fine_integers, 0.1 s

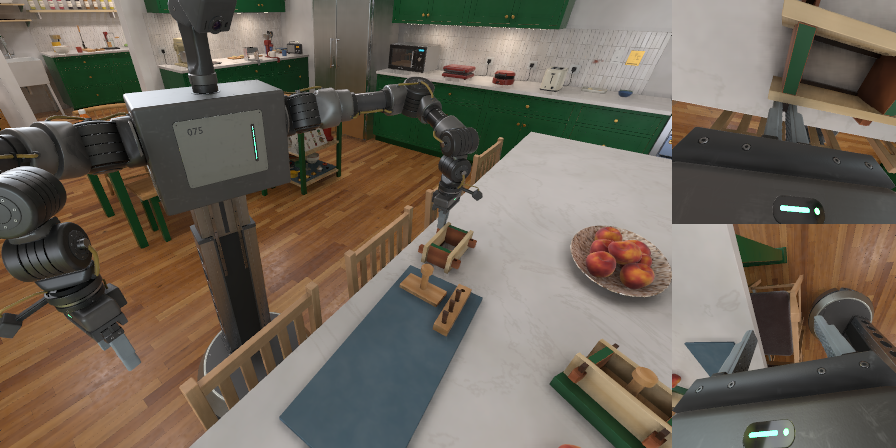R 452 -330 174, 15 6 -99, -90 -40 -16, 80. L 397 595 60, 1 0 -100, 28 -96 1, 7. Base. Camera 936 -208 667, -68 47 -56, 56 83 1
45192,-32952,17359,-25187,16374,-1339,8027,39709,59476,5954,31070,4378,175,679,0,0,0

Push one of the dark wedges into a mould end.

45278,-32915,17333,-25192,16379,-1330,8027,39735,59487,5811,31066,4355,131,2279,0,0,0
